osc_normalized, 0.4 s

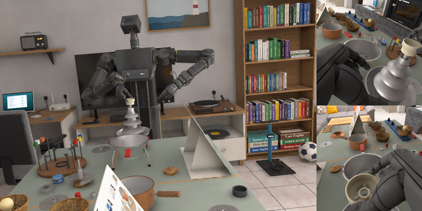R 504 40 1050, 18 67 -72, 97 -25 1, 35, tips 13 6 105, 13 69 105, 5 38 52, -9 36 47, -18 35 42. L 422 217 1040, -7 -78 -62, -100 9 0, 38, tips 13 -5 105, 12 -74 106, 5 -36 62, -8 -34 55, -18 -33 50. Base. Camera 2134 488 1348, -97 -16 -20, -15 99 -8

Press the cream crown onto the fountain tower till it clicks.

[0.000, -0.002, -0.130, 0.000, 0.000, 0.000, 0.50, 0.000, 0.000, 0.000, 0.000, 0.000, 0.000, 0.000, 0.000, 0.000, 0.000, 0.000, 0.000, 0.000, 0.000, 0.000, 0.000, 0.000, 0.000, 0.000, 0.000, 0.000, 0.06, 0.000, 0.000, 0.000, 0.000, 0.000, 0.000, 0.000, 0.000, 0.000, 0.000, 0.000, 0.000, 0.000, 0.000, 0.000, 0.000, 0.000, 0.000]
